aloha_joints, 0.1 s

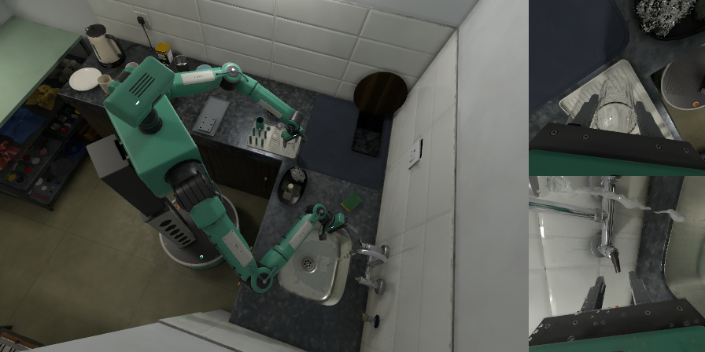R joints 7 55 -18 98 -11 -72 -21, 590 -640 1013, 53 -74 -41, -47 15 -87, 40. L joints 79 -2 -111 54 -87 66 -35, 667 -61 926, 1 -1 -100, -100 5 -1, 61. Torso joints 804. Base. Camera 64 -646 2223, 26 34 -91, 84 -54 4
[1.383, -0.032, -1.946, 0.947, -1.517, 1.148, -0.618, 0.56, 0.125, 0.967, -0.321, 1.709, -0.190, -1.250, -0.372, 0.37, 0.804, 0.000, 0.000, 0.000]

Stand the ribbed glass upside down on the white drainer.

[1.381, -0.031, -1.946, 0.946, -1.518, 1.147, -0.619, 0.47, 0.125, 0.967, -0.321, 1.710, -0.190, -1.250, -0.372, 0.37, 0.804, 0.000, 0.000, 0.000]
